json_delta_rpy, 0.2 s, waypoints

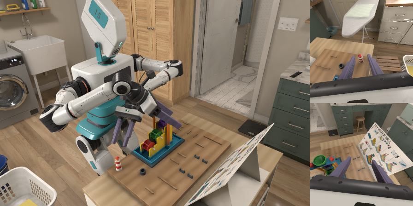R 602 -168 328, 43 57 -71, 80 -60 0, 80. L 361 -247 147, 18 -73 -66, -97 -24 1, 48. Camera 987 -792 832, -52 69 -51, 81 59 -3

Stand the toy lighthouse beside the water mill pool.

{"right": {"position": {"x": -0.2, "y": 0.3, "z": -0.1}, "rotation": {"roll": 0.0, "pitch": -0.1, "yaw": -0.2}}, "left": {"position": {"x": 12.1, "y": -13.9, "z": -16.7}, "rotation": {"roll": -0.6, "pitch": 0.0, "yaw": -0.8}}}
